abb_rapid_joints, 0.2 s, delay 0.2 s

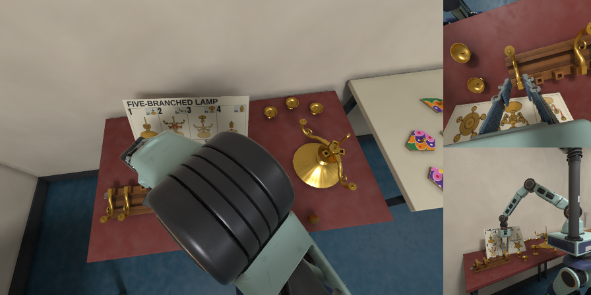R joints -40 48 7 94 -8 39 46, 404 379 103, 0 0 -100, -10 99 0, 32. Torso joints 364. Base. Camera 214 183 814, 43 3 -90, -2 -100 -4
MoveAbsJ [-40.2,47.8,7.2,94.2,-8.4,38.5,45.7], vmax, fine, tool0;
g_MoveTo 31.7;
Set_torso [364.1];
Set_base [0.0,0.0,0.0];

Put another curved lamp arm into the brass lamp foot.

MoveAbsJ [-40.5,50.4,6.8,93.4,-8.4,36.9,46.1], vmax, fine, tool0;
